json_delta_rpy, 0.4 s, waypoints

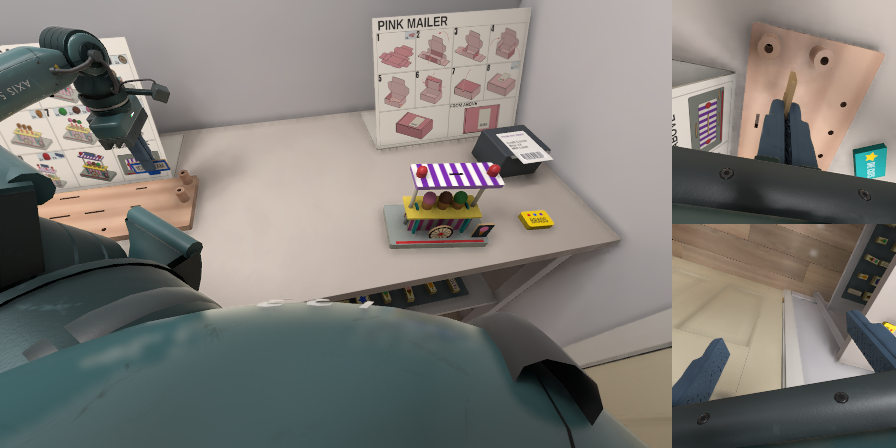R 331 -335 1143, 0 0 -100, 30 95 0, 110. L 278 608 900, -3 -2 -100, -75 -66 4, 3. Base. Head 31 53. Camera 93 38 1277, 52 31 -80, 51 -86 0

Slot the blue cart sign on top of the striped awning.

{"right": {"position": {"x": 0.3, "y": 0.2, "z": -0.5}, "rotation": {"roll": -0.1, "pitch": 0.0, "yaw": 0.0}}, "left": {"position": {"x": 54.6, "y": -135.1, "z": 32.3}, "rotation": {"roll": -3.7, "pitch": 4.2, "yaw": -2.2}, "grip": 0.00}, "head": {"pan": -0.1, "tilt": -0.1}}
